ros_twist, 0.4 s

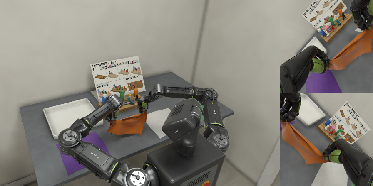R 524 -113 151, -1 0 -100, 99 15 -1, 0, tips 15 44 125, 21 56 126, 3 54 126, -13 47 122, -28 49 109. L 529 81 153, 1 0 -100, -98 22 -1, 0, tips 17 -43 122, 21 -57 125, 4 -58 125, -12 -53 122, -28 -55 109. Base. Camera -419 518 967, 72 -46 -51, -52 -86 5

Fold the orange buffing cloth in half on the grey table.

right_twist: {linear: {x: -0.031, y: -0.001, z: 0.009}, angular: {x: 0.00, y: 0.00, z: 0.02}}
right_gripper: {position: 0.000}
right_thumb: {thumb_x: 0.000, thumb_y: 0.000, thumb_z: 0.000}
right_index: {index_x: 0.000, index_y: 0.000, index_z: 0.000}
right_middle: {middle_x: 0.000, middle_y: 0.000, middle_z: 0.000}
right_ring: {ring_x: 0.000, ring_y: 0.000, ring_z: 0.000}
right_little: {little_x: 0.000, little_y: 0.000, little_z: 0.000}
left_twist: {linear: {x: -0.032, y: 0.000, z: 0.007}, angular: {x: 0.00, y: 0.00, z: 0.02}}
left_gripper: {position: 0.000}
left_thumb: {thumb_x: 0.000, thumb_y: 0.000, thumb_z: 0.000}
left_index: {index_x: 0.000, index_y: 0.000, index_z: 0.000}
left_middle: {middle_x: 0.000, middle_y: 0.000, middle_z: 0.000}
left_ring: {ring_x: 0.000, ring_y: 0.000, ring_z: 0.000}
left_little: {little_x: 0.000, little_y: 0.000, little_z: 0.000}
cmd_vel: {linear: {x: 0.000, y: 0.000}, angular: {z: 0.000}}
